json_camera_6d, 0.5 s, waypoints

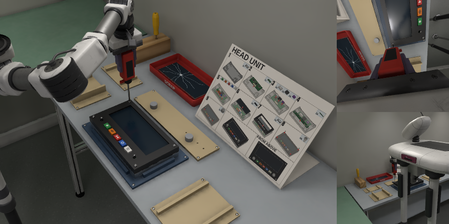R -143 -158 1316, 0 75 66, -81 39 -45, 42. Base. Camera 1804, 1 -76 -65
{"arm": {"position": [-0.143, -0.158, 1.316], "rotation": [0.590, 0.531, -0.608, -0.807, 0.387, -0.445], "gripper": 0.042}, "base": [0.000, 0.000, 0.000]}

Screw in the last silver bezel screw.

{"arm": {"position": [-0.143, -0.152, 1.322], "rotation": [0.585, 0.539, -0.606, -0.811, 0.380, -0.446], "gripper": 0.032}, "base": [0.000, 0.000, 0.000]}
